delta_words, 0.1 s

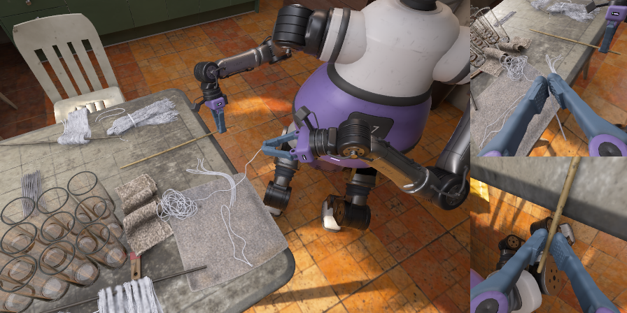R -36 717 673, 23 89 -40, -43 47 78, 5. L 98 534 436, -83 48 26, 30 1 95, 0. Camera 725, 2 80 60, 100 -2 0

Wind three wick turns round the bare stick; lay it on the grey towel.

R left 2 up 8 away 1 tipnear 1 tipleft 2 close 5 L right 0
